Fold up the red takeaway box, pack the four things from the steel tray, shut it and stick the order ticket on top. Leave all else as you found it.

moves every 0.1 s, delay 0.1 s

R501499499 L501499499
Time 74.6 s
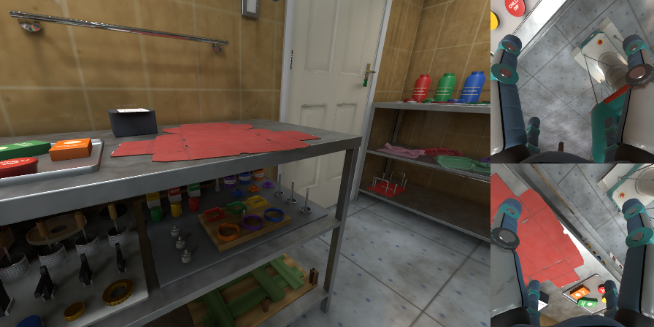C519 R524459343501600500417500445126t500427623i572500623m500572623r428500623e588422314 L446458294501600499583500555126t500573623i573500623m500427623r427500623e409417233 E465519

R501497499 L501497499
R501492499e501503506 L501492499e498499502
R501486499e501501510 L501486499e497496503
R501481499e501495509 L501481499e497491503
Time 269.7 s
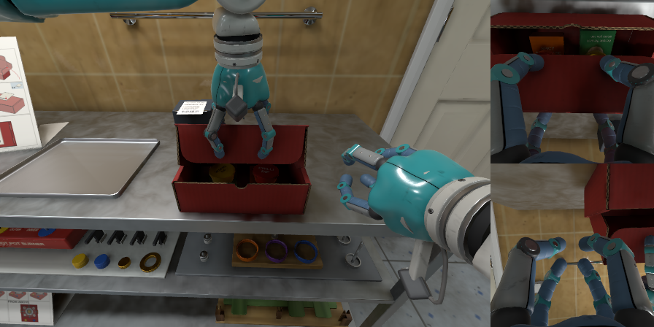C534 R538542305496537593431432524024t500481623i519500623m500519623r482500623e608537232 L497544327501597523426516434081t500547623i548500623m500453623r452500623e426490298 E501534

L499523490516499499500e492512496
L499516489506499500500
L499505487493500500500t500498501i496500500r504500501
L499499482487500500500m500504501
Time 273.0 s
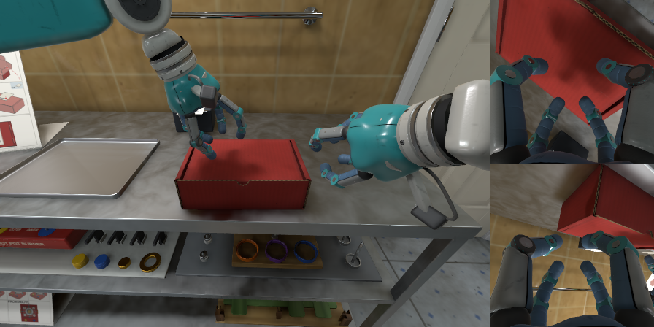C534 R531541317476564573408461504034t500476623i523500623m500523623r477500623e612519257 L485544336540590517487524404044t500539623i538500623m500481621r482500621e403501289 E501534

R493496512492487490500 L483493514496479481500t500489500i489500500m500500502
R492496512492488491500 L483493515496479482500t500489500i488500500m500500501
R492497512492488491500 L483495515496479482500t500489500i488500500
R492497512492487491500 L483496514496479482500t500489500i489500500
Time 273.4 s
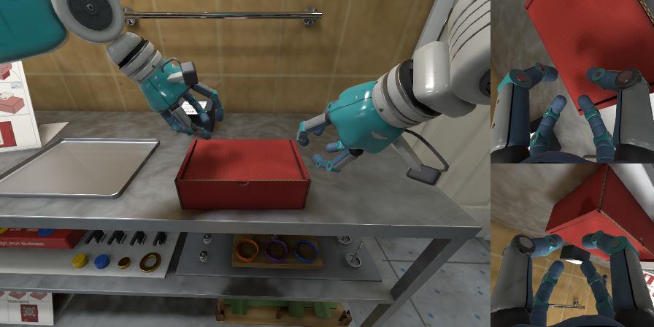C534 R528540322474576559404474491034t500476623i523500623m500523623r477500623e610509268 L478541343556578527524516404033t500527623i527500623m500481623r481500623e394508282 E501534

R492497511492487491500 L484496514496479481500t500496499i493500498m500508497r508500497
R492496511493488491500 L484497514496479481500t500498500i497500500m500501500r499500500
R493496512493488491500 L483498514496479482500t500498500i496500499m500503499r503500499
R492497512492488490500 L484498514496479482500t500491497i489500495m500509495r509500495
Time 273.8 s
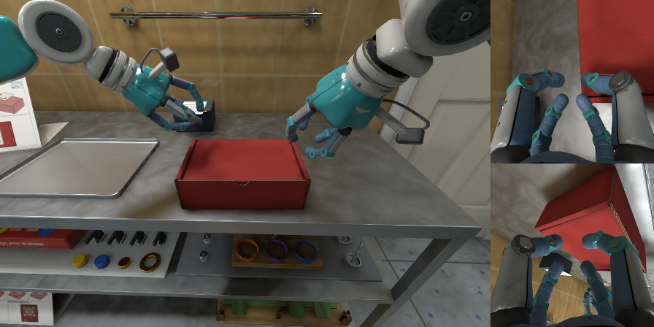C534 R525540327475586545404485475034t500476623i523500623m500523623r477500623e606501277 L471540350565564542556498417024t500522623i521500623m500484622r484500622e390515274 E501534

R492497512492488490500 L485499514496479482500t500499500i499500500m500499500r499500500
R492496512492488491500 L484500514496479482500t500496498i493500497m500505497r506500497
R492496512492488491500 L484501514496479482500t500502502i504500503m500493503r493500503
R492497512493488491500 L485501514496479482500t500498500i499500500m500501500r501500500
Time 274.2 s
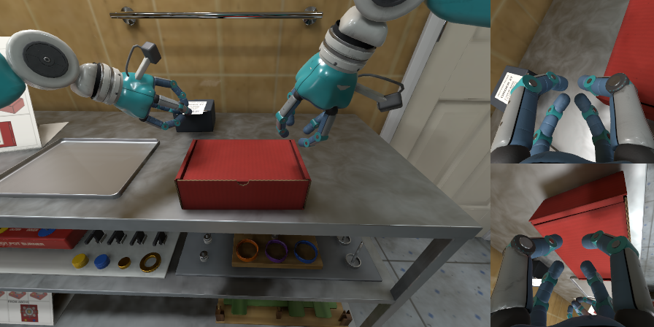C534 R522539333481594529409494458034t500476623i523500623m500523623r477500623e597493285 L465540357564550559576474440016t500517621i514500620m500488620r488500620e391524266 E501534

R492497512493488491500 L485502514496479481500t500495498i494500497m500506497r506500497
R493497512492488491500 L485502514497479481500t500501501i503500502m500496502r495500502
R492497512492487491500 L484502514496479482500
R492497512493487490500 L484503514496478482500i506500503
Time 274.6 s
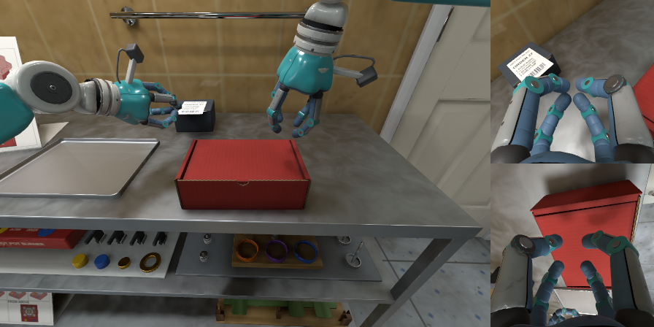C534 R519539338489598514418500442034t500476623i523500623m500523623r477500623e585488290 L458541365554538575580449468018t500517622i516500622m500485622r485500622e399533260 E501534

R492496512493488490500 L485503514496478482500
R492497510493489491500 L486503513496480483500
R495498506496493495500 L492501508498488490500e520507497
Lm500499500
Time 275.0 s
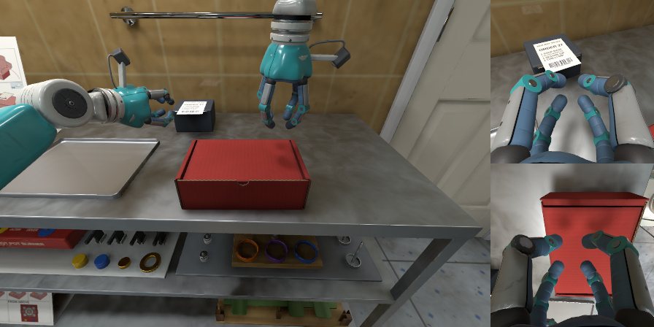C535 R516538342500600503429502430034t500476623i523500623m500523623r477500623e571483293 L452543370540532586571430493023t500518623i519500623m500482623r481500623e412539256 E501534

L500498499500499500500
hold
R500498499500500500500
B501500500
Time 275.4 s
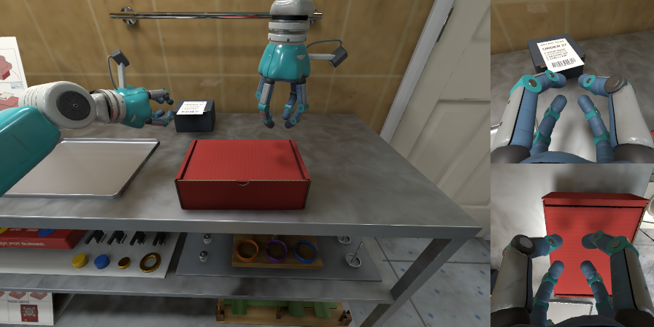C534 R516538342500600503429502430034t500476623i523500623m500523623r477500623e571483293 L452543371539532586571430493024t500518623i519500623m500481623r481500623e412539256 E501534

B510500500
B522500500
B530500500
B528500500
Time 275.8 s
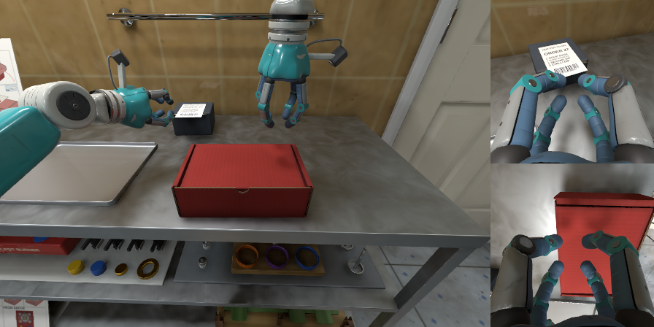C535 R516538342500600503429502430034t500476623i523500623m500524623r477500623e571483293 L452543370539532586571430493024t500518623i519500623m500481623r481500623e412539256 E501534

B515500500
hold
hold
hold
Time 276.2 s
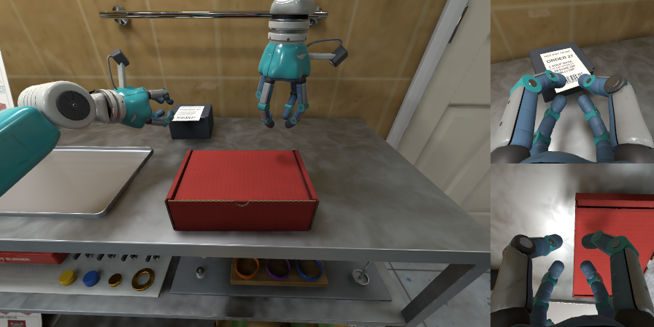C534 R516537342500600504429503430034t500476623i523500623m500524623r477500623e571483294 L452543370539531587571430493024t500518623i519500623m500481623r481500623e412540257 E501534

hold
hold
hold
L504514506
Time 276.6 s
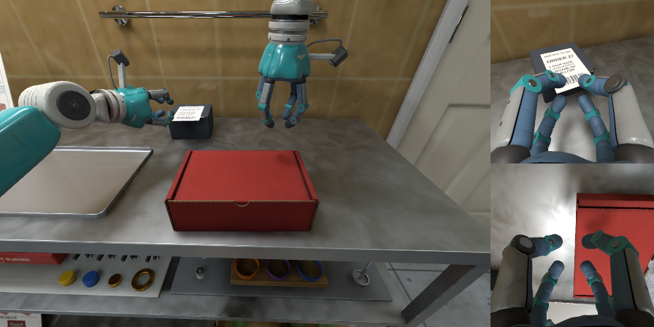C534 R516538342500600504429502430034t500476623i523500623m500524623r477500623e571483294 L452543371539532586571430493024t500518623i519500623m500481623r481500623e412539257 E501534

L509531514
L510529515
L509519513
L508510515
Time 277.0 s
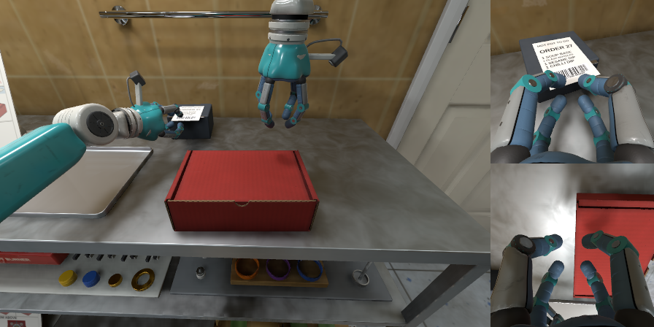C534 R516538342500600503429502430034t500476623i523500623m500524623r477500623e571483293 L456555377539532586571430493024t500518623i519500623m500481623r481500623e415537261 E501534

L508503518
L505498512
L502498503500501500500
hold
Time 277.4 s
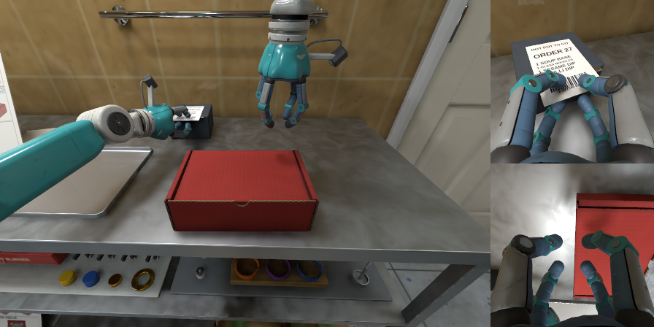C535 R516538342500600503429502430034t500476623i523500623m500524623r477500623e571483293 L458556382540532586571430493024t500518623i519500623m500481623r481500623e417534266 E501534

Lt500496500i496500500m500504500r504500500
Lt500495500i495500500m500505500r505500500
Lt500495500r505500500
Lt500495500i495500500m500505500r506500500
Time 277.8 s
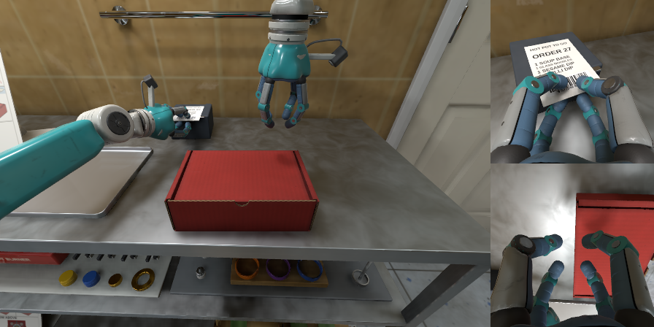C534 R516538342500600503429502430034t500476623i523500623m500524623r477500623e571483293 L458556382540532586571430493016t500514623i515500623m500485623r485500623e417534267 E501534

Lt500495500i495500500m500505500r506500500
Lt500495500i495500500m500505500r506500500
Lt500495500i495500500m500505500r506500500
Lt500495500i494500500m500505500r506500500
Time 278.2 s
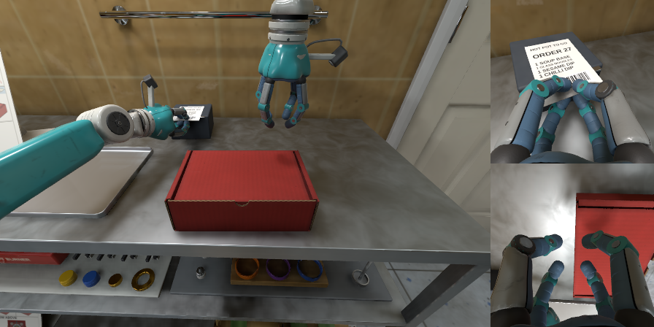C534 R516538342500600503429502430034t500476623i523500623m500524623r477500623e571483293 L458556382540532586571430493005t500509624i510500624m500490623r490500624e417534267 E501534

Lt500500499i494500500m500506500r507500499
Lt500500499i499500499m500506499r503500498
Lt500494497i492500495m500507496r509500495
Lt500489495i486500491m500513491r515500491
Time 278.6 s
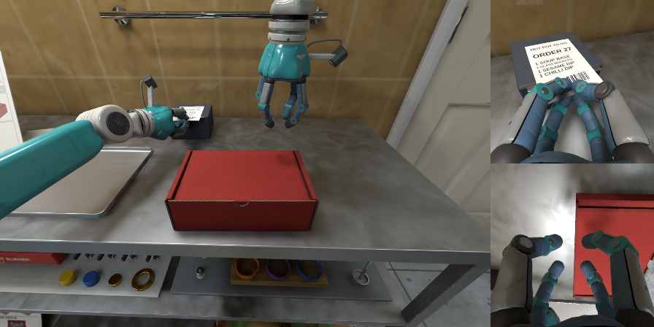C534 R516538342500600503429502430034t500476623i523500623m500524623r477500623e571483293 L458556381540532586571430493002t500508623i509500624m500493624r492500624e417534266 E501534

L500497499t500488494i483500490m500515490r517500490
L500487497t500491495i486500492m500512492r514500492
L500477495
L500470493
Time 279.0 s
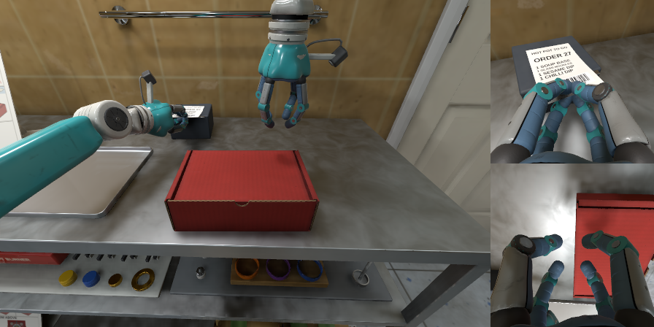C535 R516538342500600503429502430034t500476623i523500623m500524623r477500623e571483293 L458551381540532586571430493000t500506623i507500623m500493623r493500624e417535265 E501534

L500471494e499501498
L500482497e498500500
Le499500500
hold
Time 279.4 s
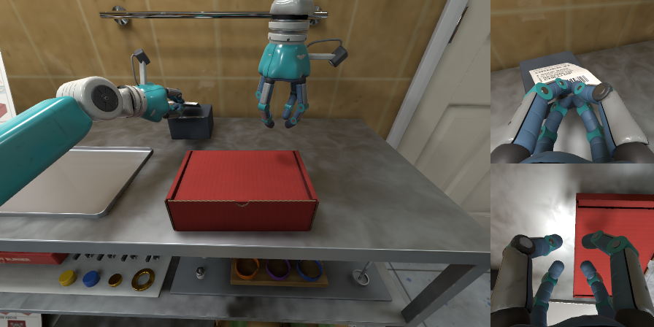C535 R516538342500600503429502430034t500476623i523500623m500524623r477500623e571483293 L458544380540532586571430493000t500506623i507500623m500493623r493500624e417535265 E501534

Lm500511494r513499493
hold
hold
L501486488505500500500
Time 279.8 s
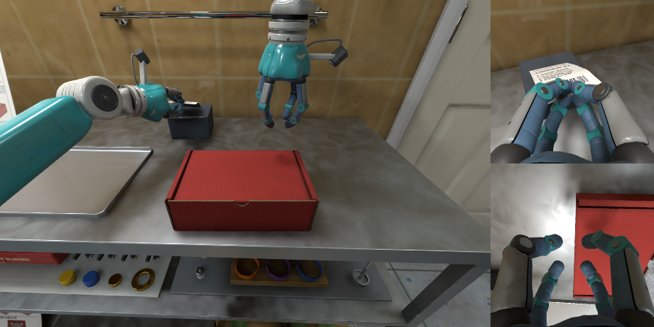C534 R516538342500600503429502430034t500476623i523500623m500524623r477500623e571483293 L458544380540532586571430493000t500506623i507500623m500493623r493500624e417535265 E501534

L503474475509500500500
L508476461507500500500
L514482453t500491495r512499493e509520464
L517485450t500490494r513499492
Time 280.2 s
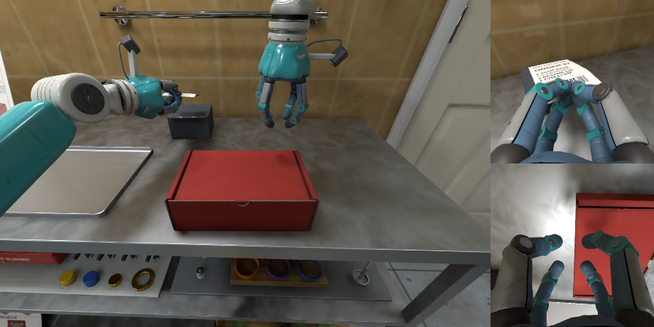C534 R516538342500600503429502430034t500476623i523500623m500524623r477500623e571483293 L462534365540524589571431487000t500506623i507500623m500493623r493500624e419543252 E501534

L517485450500501500500t500489494i486500491m500513492r515499491
L518486449t500488493i484500490m500515491r516498490
L519488449r517498489e516511462
L520491450i484500490r517498490e516508460
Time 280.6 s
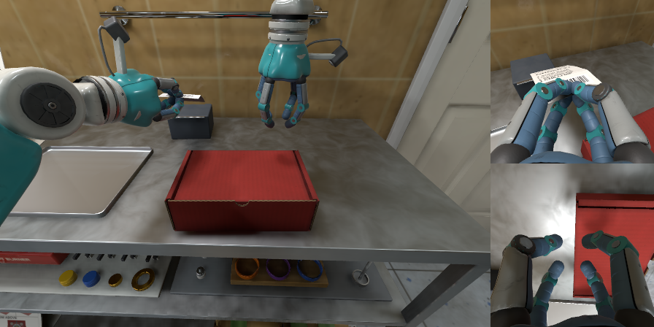C534 R516538342500600503429502430034t500476623i523500623m500524623r477500623e571483293 L469529342540524588571431486000t500506623i507500623m500493623r493500624e426549235 E501534

L522495450500501500500r517498490e517506458
L525501451t500491494i488500493m500510494r512498493e519503455
L527507453500501500500r512498493
L529514457r512498493
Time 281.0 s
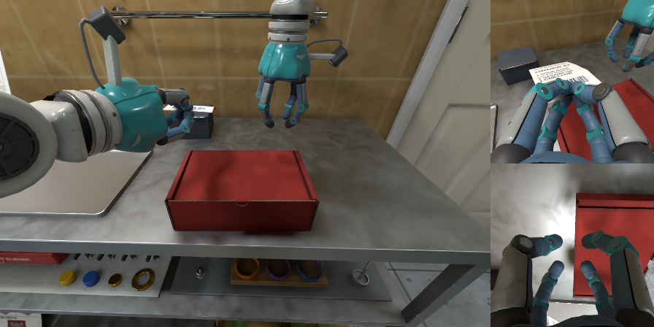C534 R516538342500600503429502430034t500476623i523500623m500524623r477500623e571483293 L479529321541524588571431486000t500506623i507500623m500493623r493500624e434550215 E501534

L528518463500501500500r512497493
L518512477r512497493
Lr512497493
L500500500500501500500t500490495m500510495r512497493
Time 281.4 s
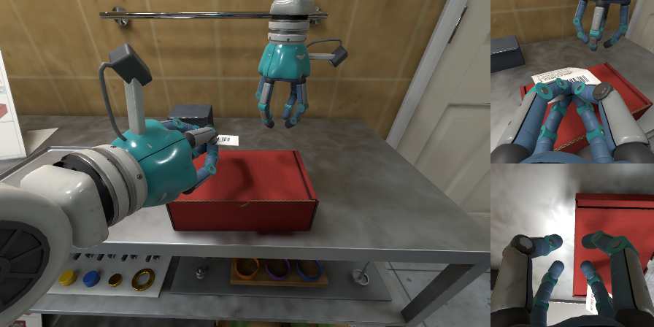C534 R516538342500600503429502430034t500476623i523500623m500524623r477500623e571483294 L487534310542524588571431485000t500506623i507500623m500493623r493500624e439548202 E501534

Lr512497493
Lr512497493
L503500500r512497493
R497499494 L516503503498501499500r512497493e507500507
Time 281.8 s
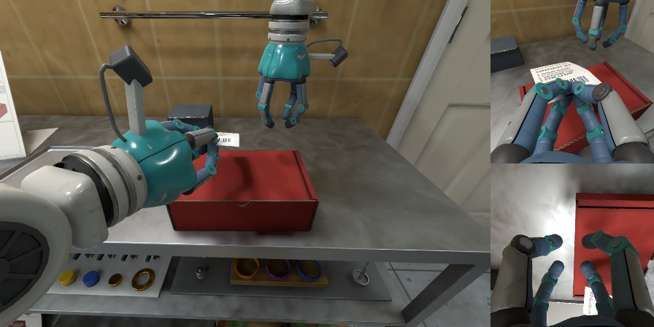C534 R516538342500600503429502430034t500476623i523500623m500524623r477500623e571483293 L487535311542524587571431485000t500506623i507500623m500493623r493500624e439548202 E501534

R495499488500501500500 L530506506496502497500r512496493e509501517
R494498486 L534506507495502497500t500490494r512496493e506502522
R493498486 L529507506496502498500r512496493e501502521
R493498485500501500500 L516513503496501498500r512496493e498501512
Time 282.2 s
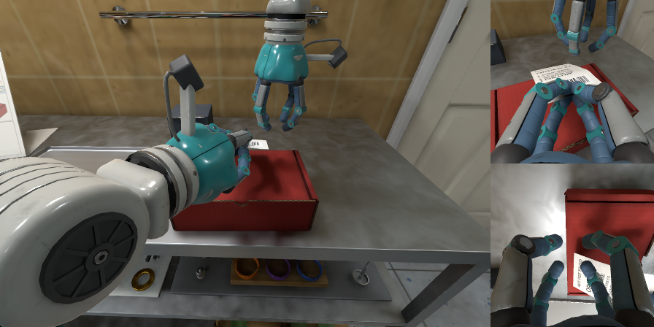C534 R513538337500600504428502431034t500476623i523500623m500524623r477500623e572484293 L500538313546528584568428487000t500506623i507500623m500493623r493500624e441549210 E501534

R492500485 L505518499495501499500m500510494r512496493e496501502
R483513490 L500516497r512496493e496501496
R474526495 L499513496r512496493e496500494
R479528498 L499511495r512496493e497500493
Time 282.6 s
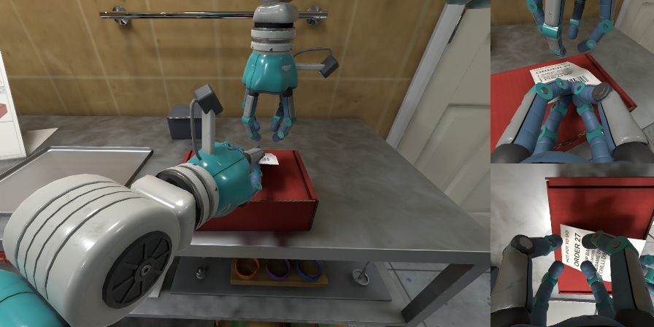C534 R506544333500600503427502431034t500476623i523500623m500523623r477500623e567487293 L501545312547531583567427490000t500506623i507500623m500493623r493500624e440549210 E501534

R492523499 L500509495r512496493e498500493
R500517499 L501505497r512495493e499500496
R500512500 Lr512495493e499500499
R499506500 Lr512495493
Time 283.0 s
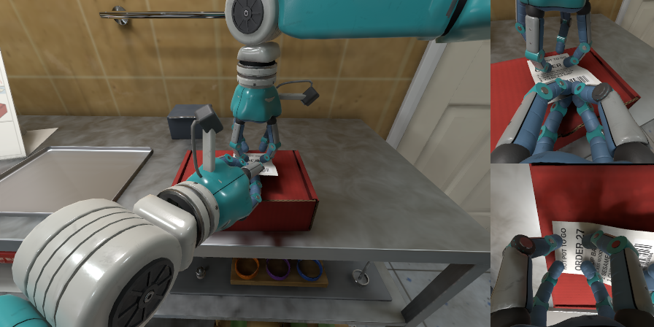C534 R504552333500600503427502431034t500476623i523500623m500523623r477500623e564491291 L501548311547531583567427490000t500506623i507500623m500493623r493500624e439549208 E501534

Lr512495493
Lr512495493
Ri501500500 Lr512495493
Rm500502501 Lr512495493
Lr512495493
R501501499 Lr512495493
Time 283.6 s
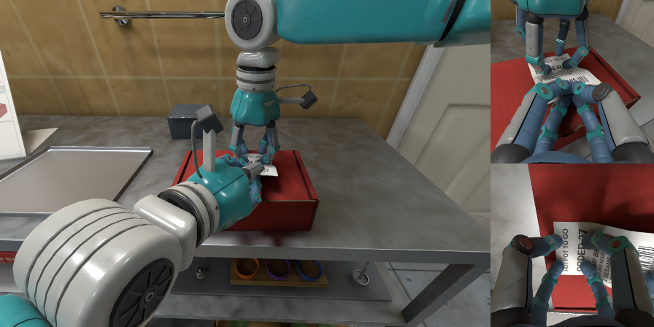C534 R504552333500600504428502431033t500476623i523500623m500523623r477500623e564492291 L502548311547531583567427490000t500506623i507500623m500493623r493500624e439549208 E501534

R501502499 Lr512495493
R501503499m500503501 Lr512495493
Lr512495493
Ri502500501 Lr512495493
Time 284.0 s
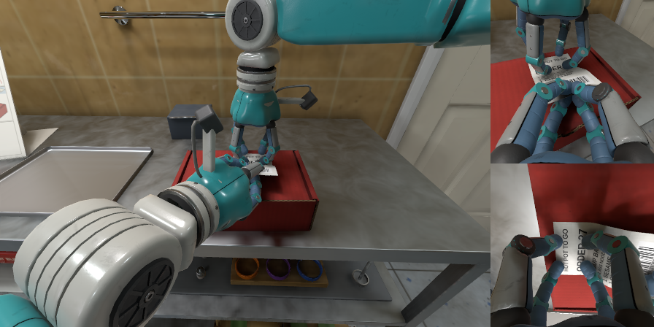C534 R504553333500600504428502431033t500476623i523500623m500523623r477500623e564492291 L501548311547531583567427490000t500506623i507500623m500493623r493500624e439549208 E501534

Lr512495493
Rm500504501r499500500 Lr512495493
Rm500504502 Lt500495497i494500497m500505498r506497497
Lt500499500i499500500m500501500r501500500
Lt500501500i501500500m500499500r498500500
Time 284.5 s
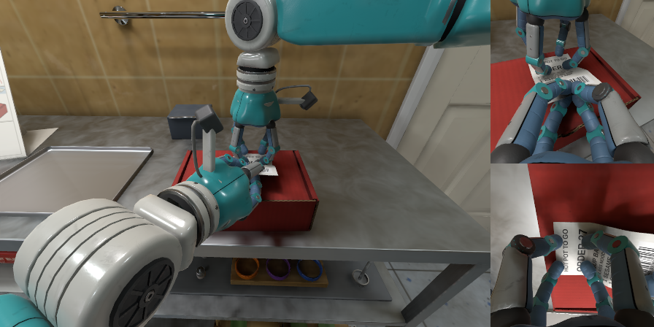C534 R504553333500600504427502431033t500476623i523500623m500523623r476500623e564492291 L501548311547531583567427490001t500507623i508500623m500492624r493500624e439549208 E501534

Rm500504502 L500499499t500503500i503500500m500497500r497500500
Lt500504499i504500499m500496499r496500499
Ri503500501 Lt500507499i506500499m500493499r492500499
Lm500493499r491500500
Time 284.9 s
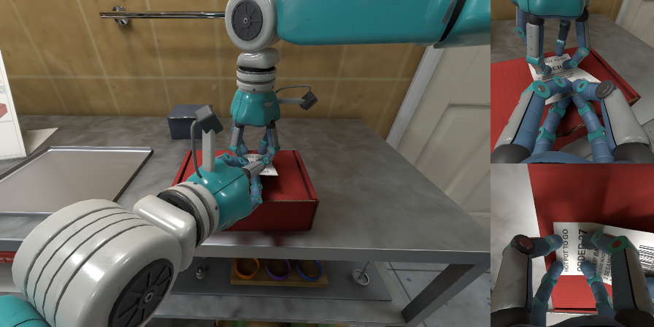C534 R504553333500600504428502431033t500476623i523500623m500523623r476500623e564492291 L501549311547531583567427490010t500511623i511500623m500488623r490500623e439549208 E501534

Rm500505501 Lr492500500
Lr493500500
Lm500500501
Ri503500502m500504502 L500498495501500500500t500502500i502500500m500499500r494500500
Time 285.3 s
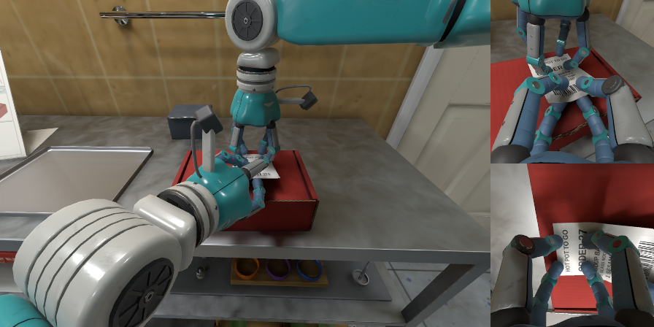C534 R504553333500600503428502431034t500477623i524500623m500524623r476500623e564492291 L501548311546531583567427490019t500515623i515500623m500483623r483500623e439549208 E501534

Rt500499500 L500497487503500500500
Ri502500502 L501496480504500500500r497500500
L502495476504500500500i501500501r499500500
Rm500500501 L502496480503500500500m500501501r501500500e494497483
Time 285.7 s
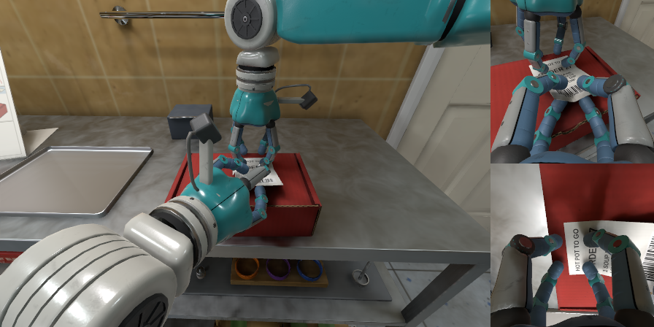C534 R504552333500600503428502431038t500476623i526500624m500527624r476500623e564492292 L501548305546527585568428486021t500517623i516500623m500482623r479500624e440548200 E501534

Ri499500500m500499500 L502497489r503500499e485502499
R501504501m500498500 Lr504500500e481505511
Ri499500500 Le480505515
R501501500t500497500i502500500m500500499r497500500 L496498499
